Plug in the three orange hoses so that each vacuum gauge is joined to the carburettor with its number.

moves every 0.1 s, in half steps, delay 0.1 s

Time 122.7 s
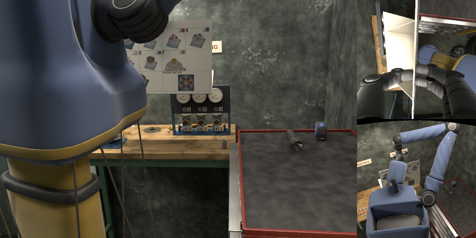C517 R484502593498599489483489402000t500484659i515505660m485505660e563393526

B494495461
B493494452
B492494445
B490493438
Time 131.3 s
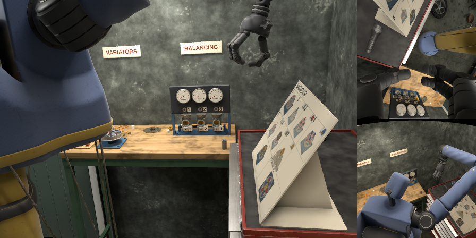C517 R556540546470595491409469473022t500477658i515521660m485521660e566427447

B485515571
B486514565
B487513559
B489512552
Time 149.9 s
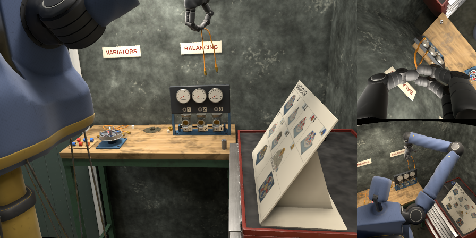C517 R527509623519592534421535450000t500493659i515510656m485507662e550419494

R492590451489472491500e533554486
R493600471491472492500
R495602488492470491500
R495602496491470492500
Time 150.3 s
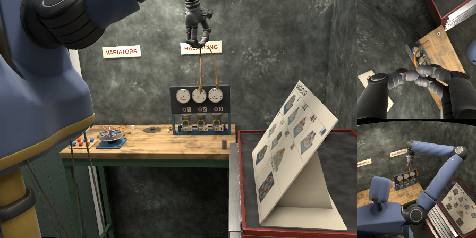C517 R526529612519593531437535431000t500493659i515510656m485507662e556429491

R494602498490472494500e515546526
R497602500487472497500e510544532
R496600502484470500500e509546536
R496598502486474501500e509548536
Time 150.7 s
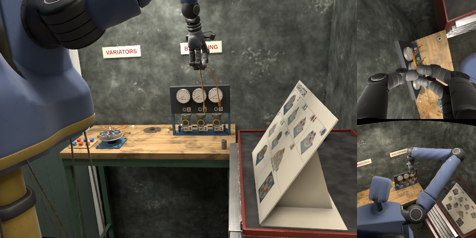C517 R526553612516595527456531416000t500493659i515510656m485507662e559438498

R499590502489482501500
R498570499493490502500e509554526
R497546497496496502500e511544512
R497520497
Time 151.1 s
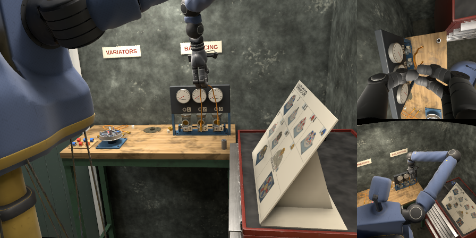C517 R526573612512597519469522408000t500493659i515510656m485507662e560448506

hold
hold
hold
R492516485499500502500
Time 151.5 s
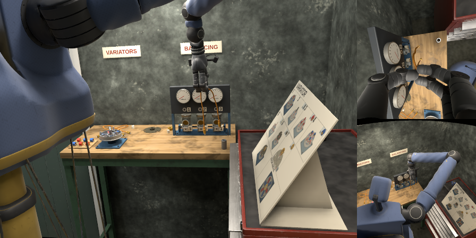C517 R526576612511598519469522407000t500493659i515510656m485507662e560450506

R486534470495500503500
R485542462e519556487
R484544460497500503500e522562480
R482544453497500503500e517544480
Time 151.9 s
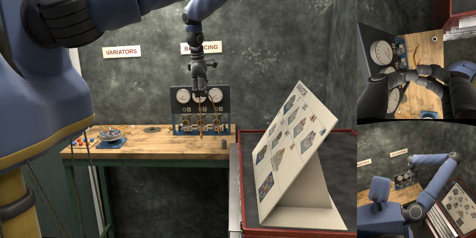C517 R524582607510598517469519407000t500493659i515510656m485507662e563456505

R480536452497500500500
R477532447
R475530443497500500500
R475532437
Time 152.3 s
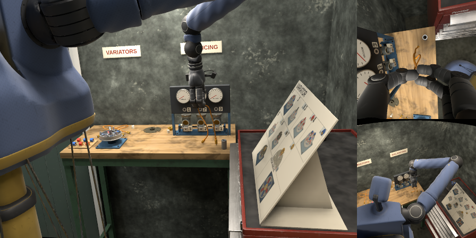C517 R520592596509598515468517407000t500493659i515510656m485507662e566463501

R474536434
R476542435499500502500e510528472
R476546438497500500500e511530475
R478552442496500502500e514560470
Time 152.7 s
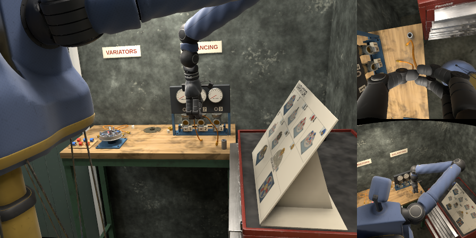C517 R515601582508599514468516406000t500493659i515510656m485507662e568468495

R478556448e517570464
R482562450496500505500e512556471
R483566455494500508500e508548475
R486566464494500510500e505542481
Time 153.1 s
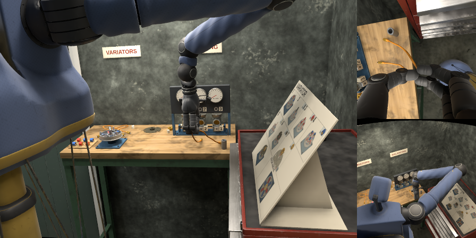C517 R511614570507599511468513406000t500493659i515510656m485507662e571480490

R486568470494500510500
R489564475494500510500
R493560481494500510500
R494548485495500509500
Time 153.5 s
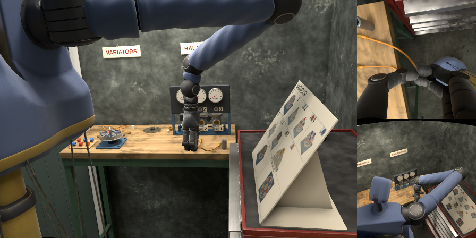C517 R509630563499600506467505406000t500493659i515510656m485507662e571490488

R495536488495500506500t500521482
R497518495496500505500t500513487i500496498m500486489e502520491
Rt500497495i500505502m500502495e502514488
Rt500485500i500511504m500514498
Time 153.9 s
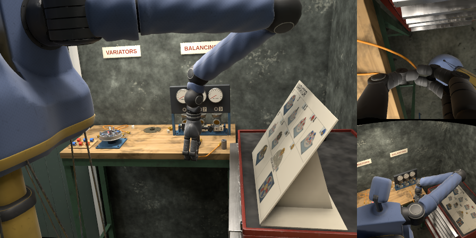C517 R508639561493600502467500405000t500493659i515510656m485507662e571495488

Rt500483501i500513505m500516500
Rt500486502m500514502
Rt500495500i500504501m500506500
Rt500499500i500501500m500501500
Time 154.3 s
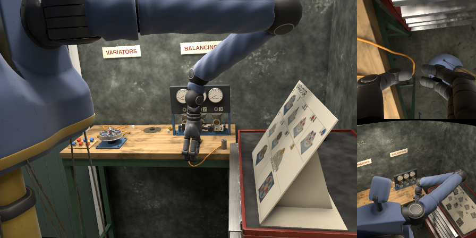C517 R508639560493600502467500405021t500477658i515521660m485521660e571496487

R497494497
R497478497
R497458500
R497446500
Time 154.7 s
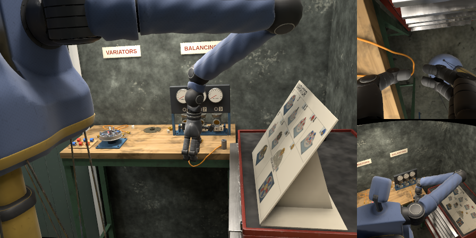C517 R508637560493600502467500405023t500476658i515522660m485522660e572495486

R497446500
R496454499
R497464500
R497478500500500500500
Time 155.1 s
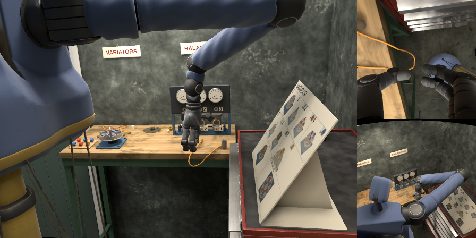C517 R508626560493600502467500405023t500476658i515522660m485522660e572490483

Re500492500
hold
hold
hold
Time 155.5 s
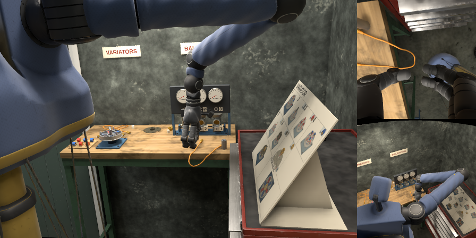C517 R508623561493600502467500405023t500476658i515522660m485522660e572488483

hold
R498496499
hold
hold
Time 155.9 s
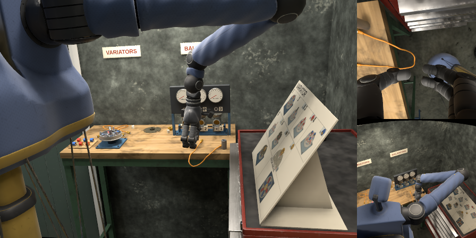C517 R508623560493600502467500405023t500476658i515522660m485522660e572488483

hold
R504496508503512497500
R511494517504524495500
R515492520505530494500
R515492523506534492500
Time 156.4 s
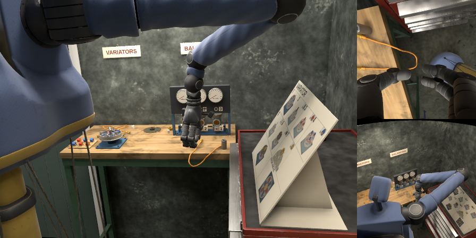C517 R510623562495600504459502409023t500476658i515522660m485522660e572488483

R515494523505534494500
R516494524507534495500
R516492524507534495500
R515492523507534495500
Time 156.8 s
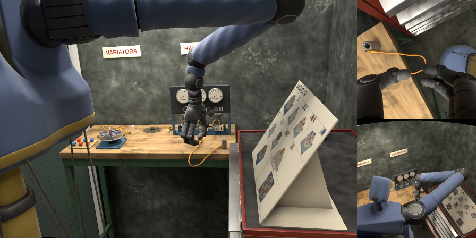C517 R514622568501600509437508423023t500476658i515522660m485522660e572489483

R515492523508534496500e500496503
R515492523510534498500
R515492523510534498500
R516492524507534498500
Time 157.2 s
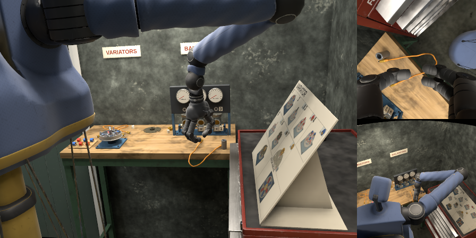C517 R518621573506599514419513443023t500476658i515522660m485522660e572488485

R518494525504534501500
R518496525505534504500
R516496524505534504500
R519496524503534505500e500502506
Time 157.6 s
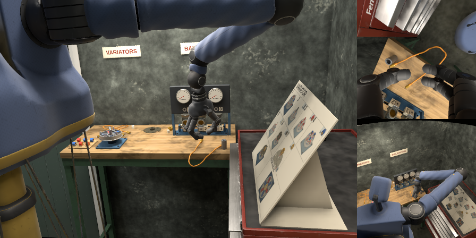C517 R523620579509598516407514467023t500476658i515522660m485522660e572490486

R520498522502534507500e499500504
R522498521503534505500
R522500521502534504500
R522502521502534504500
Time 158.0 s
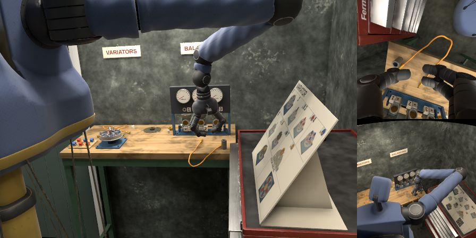C517 R528620585509598516401510493023t500476658i515522660m485522660e571490488

R522502521503534505500
R523504519503534505500
R523506519503534505500e498508506
R521506518503534503500
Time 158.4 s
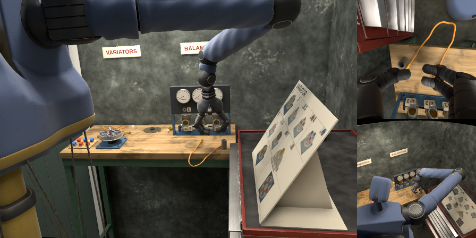C517 R533622589508599515402505520023t500476658i515522660m485522660e571492489

R524504521503536503500
R524506521503534505500
R527508520503528503500
R524506518502522501500
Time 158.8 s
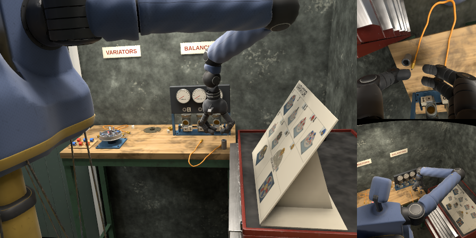C517 R539624594509599514411501546023t500476658i515522660m485522660e571494491

R512502510502512501500
R503498503
hold
hold
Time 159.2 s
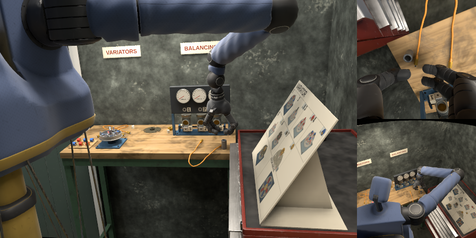C517 R543625597509599514416500555023t500476658i515522660m485522660e570495492

R496498499498488499500
R496502499497476500500t500499500i500501500m500501500e499494504
R496502502496470502500
R494502500494466500500m500502500
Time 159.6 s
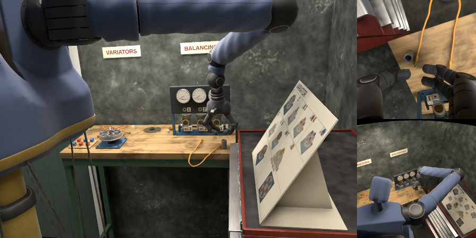C517 R543626597508599514412500547023t500476658i515522660m485522660e570494493

R496502499494466500500i500501500m500501500
R496502499495468503500t500499500i500501500m500501500
R496502499496468502500i500501500
R496504499494468500500
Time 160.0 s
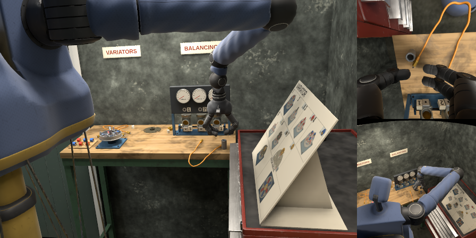C517 R542627597503599511403500523025t500475658i515523660m485523660e570494494

R497520497497480500500
R494536495500492500500
R495542491e497520510
R496540492500500500500
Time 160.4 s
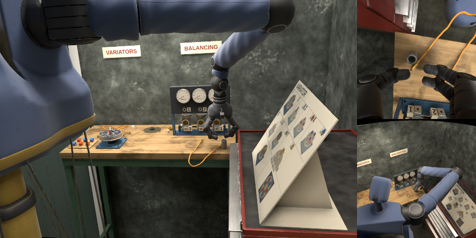C517 R542632596501600509400500507026t500475658i515524660m485524660e569496496

R498530493
R497524495500502500500
R488512508500506500500
R482502521500512500500
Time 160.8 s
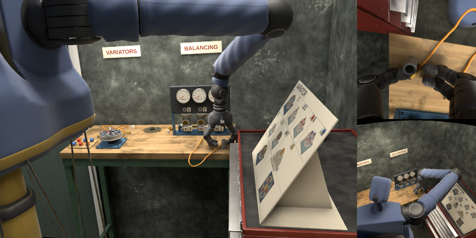C517 R542640595501600509400500507026t500475658i515524660m485524660e569499498

R480496530501514498500
R481496531501514498500
R481496529500514500500
R482492524500512500500
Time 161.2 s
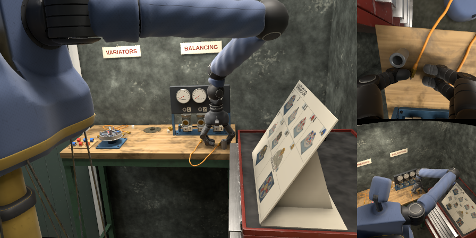C517 R538641601502600509401500517026t500475658i515524660m485524660e567501504

R491476511
R500456500501504498500t500501500e504480493
R502446494507512498500t500503499i500498499m500498499e510474472
R501446490514520496500t500502500i500498500m500498500
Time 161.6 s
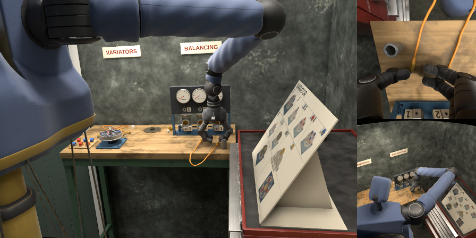C517 R537636604503600509403500523026t500475658i515524660m485524660e567499505

R500456487514520496500t500501500i500499500m500499500
R499466492510516498500t500502499i500498499m500498499
R500482497t500499500i500499500m500499500
R500494500501502498500t500501500i500498500m500498500
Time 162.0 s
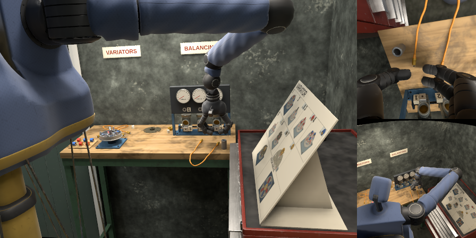C517 R537626602507598518407500537023t500477658i515522660m485522660e569496497

Rt500499501i500500501m500500501
R496496499
hold
hold
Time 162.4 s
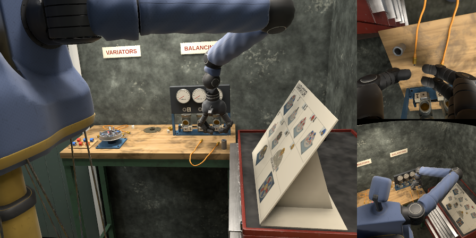C517 R538626602508598518407500538022t500477658i515521660m485521660e569495496

R498514490497488500500t500499500i500501500m500501500
R497532482493476502500t500498500i500503500m500503500
R497540476493472502500
R497540476493472502500
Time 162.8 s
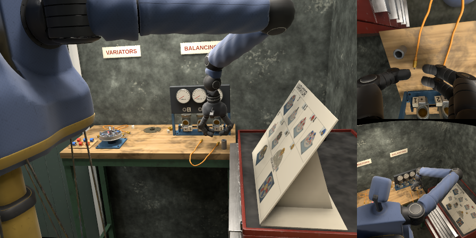C517 R538630600505599516404500529024t500476658i515522660m485522660e569497496

R496534483496480502500e498512506
R496526492499490502500
R497524495
R497522497500498500500
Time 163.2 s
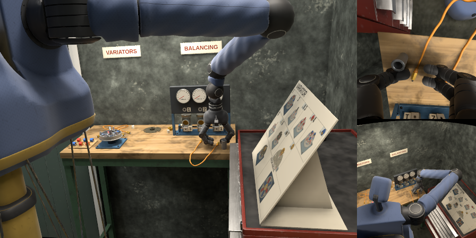C517 R537638597502599513401500514027t500475659i515524660m485524660e569499496

R498512499
hold
Rt500506500i500496501m500495500
hold
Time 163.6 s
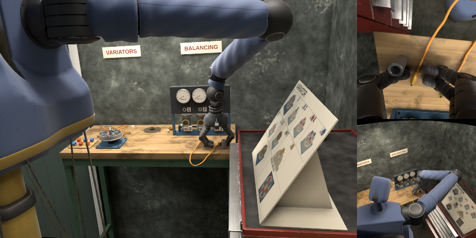C517 R537641597501599513401499513027t500475659i515524659m485524660e569501497

Rt500505500m500495500
Rt500503500i500497502m500495500
R497500497i500497502m500495500
Rt500502500i500497502m500495500
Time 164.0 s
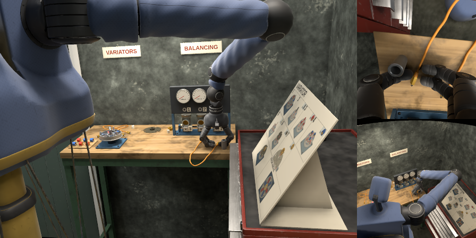C517 R537641597501599513401499513016t500481658i515520658m485518660e569501497

Rt500503500i500497502m500495500
Rt500504500i500497502m500495500
Ri500497502m500495500
Rt500504500i500497502m500495500
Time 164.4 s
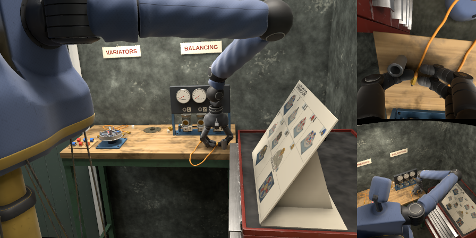C517 R537641597501599513401499513008t500484659i515516659m485512660e569501497

Rt500499500i500496502m500499500
Ri500496501
Ri500496501
Ri500496501
